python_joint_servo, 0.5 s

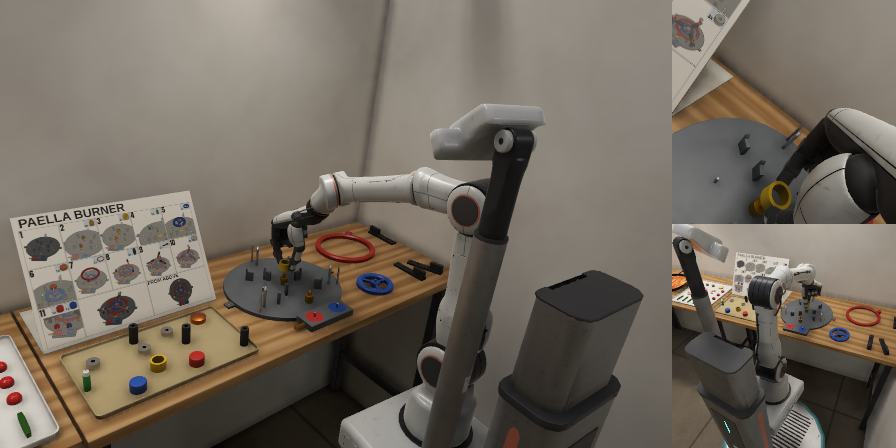R joints -7 -3 112 -6 38 -16, 609 94 85, 1 0 -100, 99 17 1, 14, tips 21 42 176, 22 90 178, 10 64 89, -14 61 80, -31 59 72. Torso joints 301. Base. Camera -480 796 760, 72 -57 -39, -58 -81 12
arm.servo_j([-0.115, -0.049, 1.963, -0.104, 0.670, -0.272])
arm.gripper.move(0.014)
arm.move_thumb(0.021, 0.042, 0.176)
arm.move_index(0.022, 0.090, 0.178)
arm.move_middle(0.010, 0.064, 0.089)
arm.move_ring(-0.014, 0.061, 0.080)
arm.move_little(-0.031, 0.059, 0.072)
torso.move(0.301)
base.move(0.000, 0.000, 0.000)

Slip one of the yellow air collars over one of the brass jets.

arm.servo_j([-0.120, -0.052, 1.975, -0.112, 0.654, -0.258])
arm.gripper.move(0.000)
arm.move_thumb(0.023, 0.064, 0.170)
arm.move_index(0.025, 0.069, 0.171)
arm.move_middle(0.009, 0.064, 0.089)
arm.move_ring(-0.014, 0.061, 0.079)
